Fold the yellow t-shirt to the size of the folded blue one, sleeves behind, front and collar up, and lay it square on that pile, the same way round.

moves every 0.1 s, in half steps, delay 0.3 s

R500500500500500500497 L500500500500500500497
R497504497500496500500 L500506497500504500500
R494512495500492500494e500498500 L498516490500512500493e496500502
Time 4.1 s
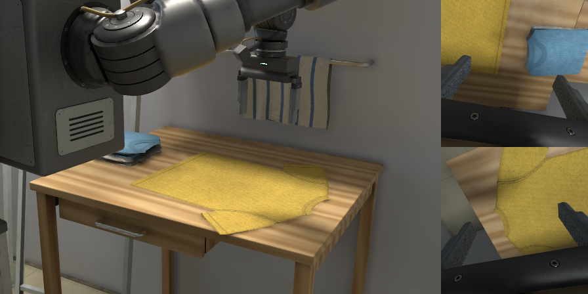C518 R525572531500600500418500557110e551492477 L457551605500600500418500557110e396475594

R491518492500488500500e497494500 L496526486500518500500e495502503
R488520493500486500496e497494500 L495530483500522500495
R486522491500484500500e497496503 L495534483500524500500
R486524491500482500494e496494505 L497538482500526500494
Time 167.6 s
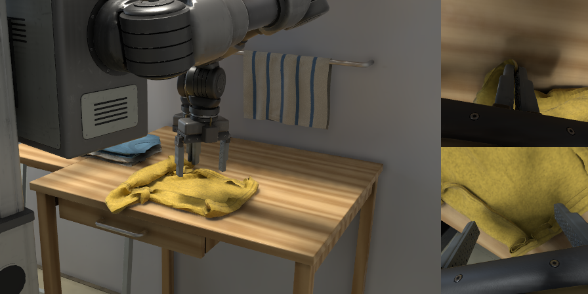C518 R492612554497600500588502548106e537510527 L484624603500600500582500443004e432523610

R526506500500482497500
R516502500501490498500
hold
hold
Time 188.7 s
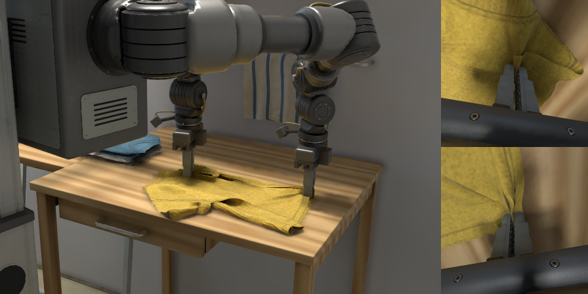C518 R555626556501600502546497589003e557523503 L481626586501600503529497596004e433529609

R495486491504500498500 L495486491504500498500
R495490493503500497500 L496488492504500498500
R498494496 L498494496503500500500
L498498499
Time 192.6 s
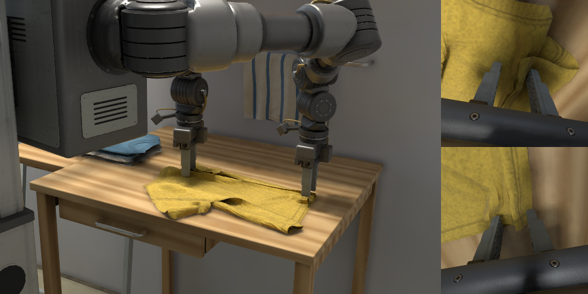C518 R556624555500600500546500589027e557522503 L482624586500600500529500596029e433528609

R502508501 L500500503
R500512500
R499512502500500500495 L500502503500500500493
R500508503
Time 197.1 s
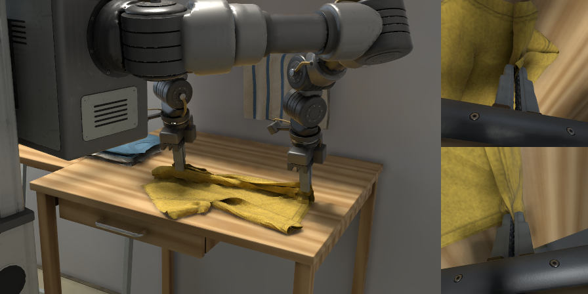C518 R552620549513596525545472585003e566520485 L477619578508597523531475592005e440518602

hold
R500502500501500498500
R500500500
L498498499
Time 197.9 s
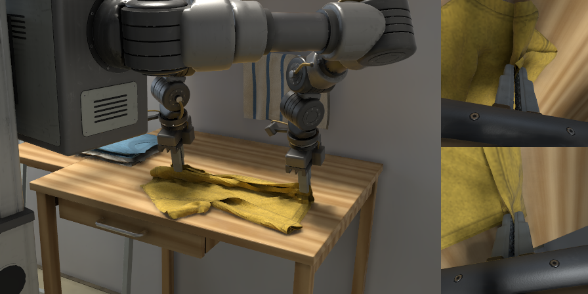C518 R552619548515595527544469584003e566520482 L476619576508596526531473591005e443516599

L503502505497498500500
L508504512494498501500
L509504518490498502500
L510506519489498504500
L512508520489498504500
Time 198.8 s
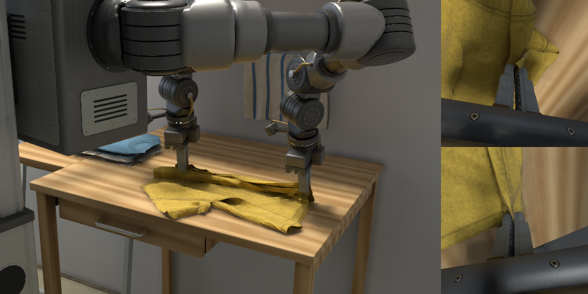C518 R552619548515595527544469584003e566520482 L479620581505598517530482594005e439518603

L511516522489500504500
L509516520489500504500
L508516519490500502500
L505516519492500501500
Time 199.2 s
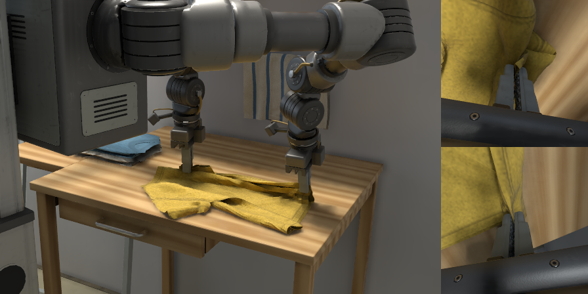C518 R552619548515595527544469584003e566520482 L481624586503600508529492595005e436521607

L503516515493500502504
L501512506
L500508497499500502510
L498506493
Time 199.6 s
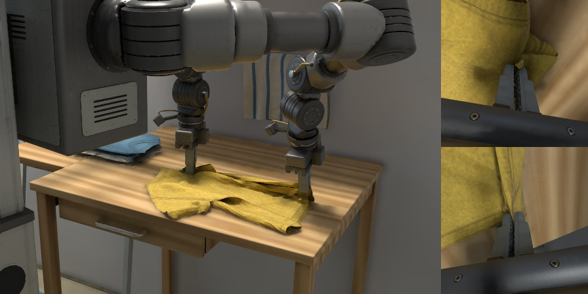C518 R552619548515595527544469584003e566520482 L483626590501600501529499596005e434524608

L496504492500500500508
L498504490
L496504492500500500508
L496504489
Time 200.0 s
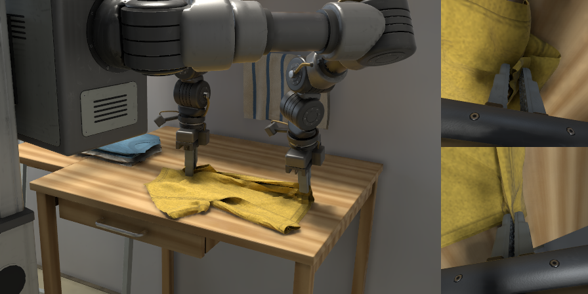C518 R552619548515595527544469584003e566520482 L483627590500600500529500596021e435525608

L498504490500500500508
L498504490
L496504492500500500507
L496504489
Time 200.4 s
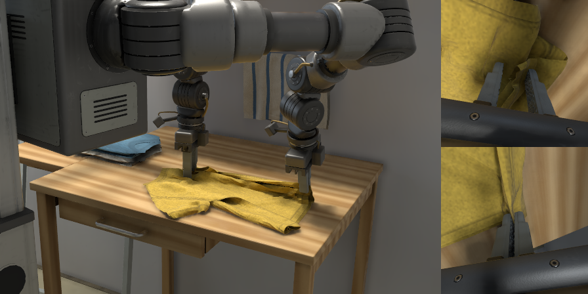C518 R552619548515595527544469584003e566520482 L482627588500600500529500596037e434525608

L496504489500500500508
L496504489
L496504492
hold
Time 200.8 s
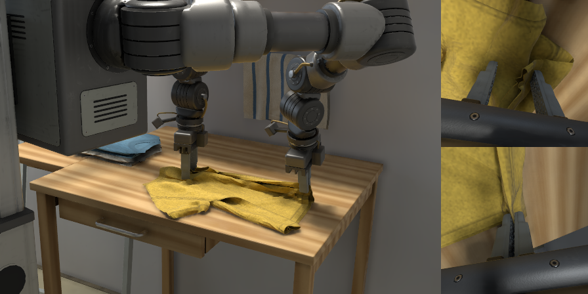C518 R552619548515595527544469584003e566520482 L482627587500600500529500596052e435525608

L498504496499500502497
L498504496499500502509
hold
hold
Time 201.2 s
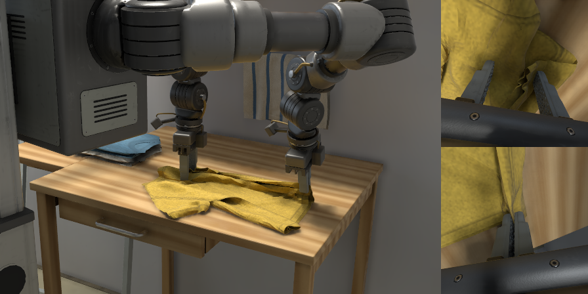C518 R552619548515595527544469584003e566520482 L481627586500600501529499596053e435525608

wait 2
L498498499
L500492500
L500488500
L500486500500500500490
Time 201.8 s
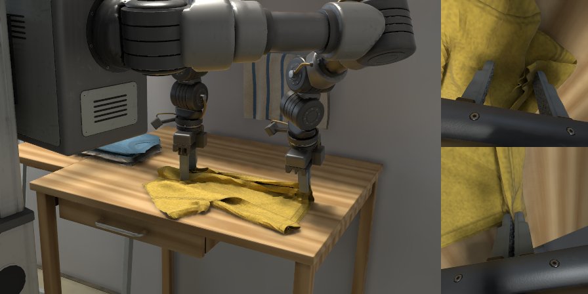C518 R552619548515595527544469584003e566520482 L481627585500600500529500596052e435525607

L500490503e503486500
L502496507500500500490
L504500508500500500488
L502500510500500500487
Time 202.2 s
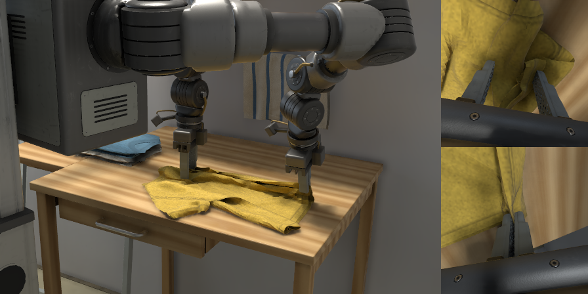C518 R552619548515595527544469584003e566520482 L481625586500600500529500596052e435524608

L502500510
L502500510
hold
hold
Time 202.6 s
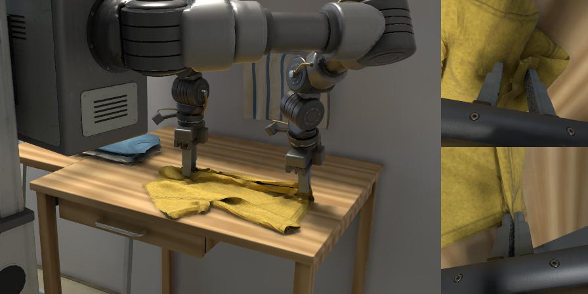C518 R552619548515595527544469584003e566520482 L482625587500600500529500596029e435523608

hold
L500494500500500500497
L500490500500500500490
L500492503500500500492
L500496503500500500493
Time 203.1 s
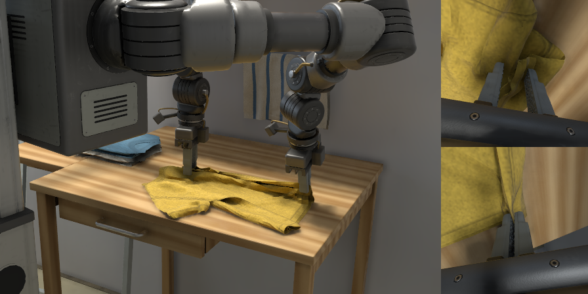C518 R552619548515595527544469584003e566520482 L482625588500600500529500596029e435523608

L500500503
L500500503500500500490
hold
L499500502500500500496
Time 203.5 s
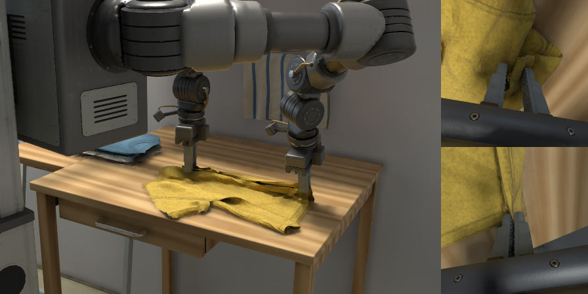C518 R552619548515595527544469584003e566520482 L483623589500600500529500596021e434522608

L500500503
L500500503500500500495
hold
L502500501
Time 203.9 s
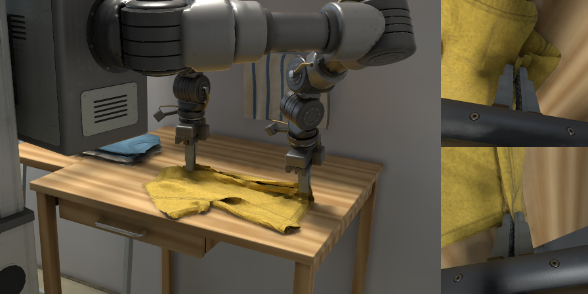C518 R552619548515595527544469584003e566521482 L483623589500600500529500596005e434522608

hold
L500500500
hold
hold
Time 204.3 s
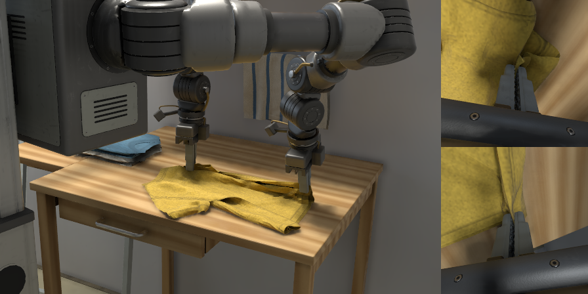C518 R552619548515595527544469584003e566521482 L483623590500600500529500596003e434522608

L498498496501500498500
L495496491504500498500
L493492487507500498500
L491492485507502498500
L490492481508502496500
L491492480510500498500
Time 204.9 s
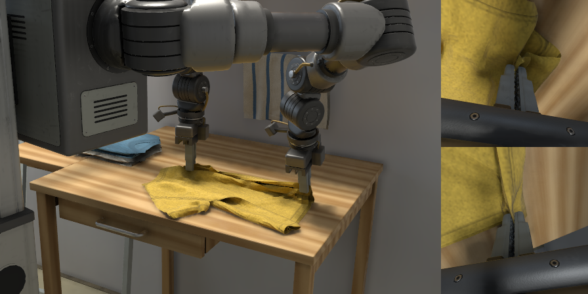C518 R552619548515595527544469584003e566521482 L482623589500600501529499596003e434521608

L491490480510500498500
L490490481510502498500
L490490481508502496500
L491492482507500498500
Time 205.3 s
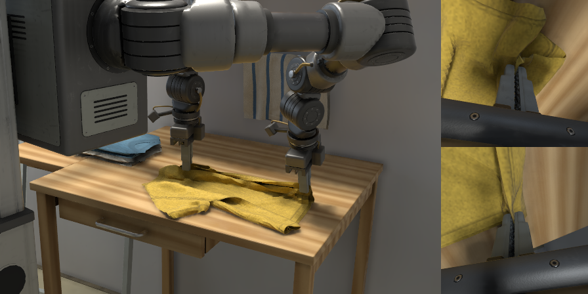C518 R552619548515595527544469584003e566521482 L480622585503600508529492595003e435520607

L491494485507500498500
L494496488507500498500
L496496492
hold
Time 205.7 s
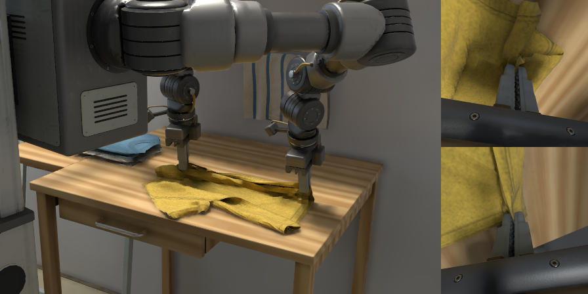C518 R552619548515595527544469584003e566521482 L478620581505599514530486594003e437518606

hold
hold
hold
R498502496504500498500
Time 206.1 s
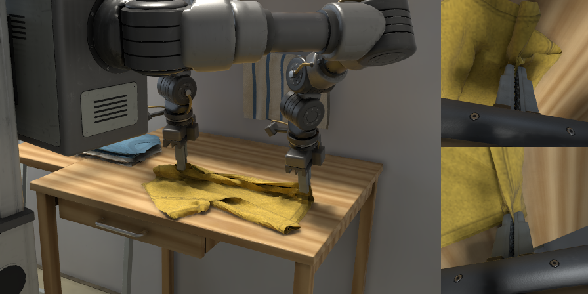C518 R552619548515595527544469584003e566521482 L478619580506598516530483594003e438518604

R496506492508500496500
R494512488509500495500
R494514488512500494500 L500500500
R493514487513498493500
R493514487513500493500
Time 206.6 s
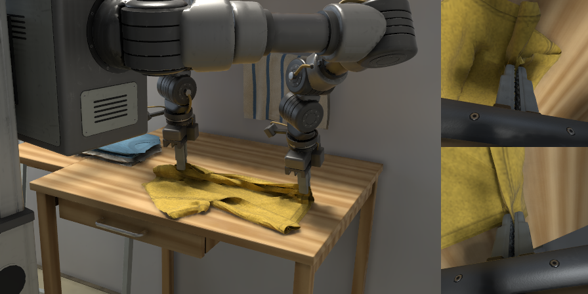C518 R551620547516594530544466583003e567521481 L478619580506599516530483594003e438518605

R492512488512500494500
R493510489508500496510
R497506495500500500504
R497504495491500505507
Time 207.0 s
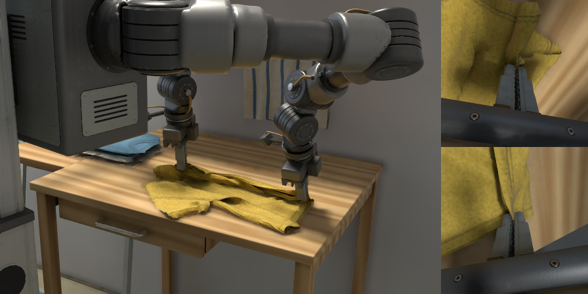C518 R550623544520590538542457580003e568526475 L478619580506599516530483594003e438518605

R497502497487500507500
R498502496484500507510
R497500495484500507500
R497500495485500509505
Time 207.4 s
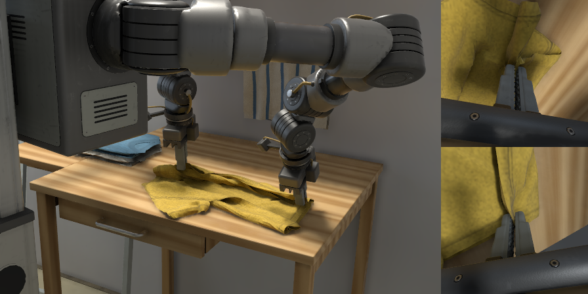C518 R549625542520590538542457580005e568527474 L478619580505598516530483594003e438518605

R497502495485500509500
R497502495487500507500
R495500491488500506500
R493500484489500504500
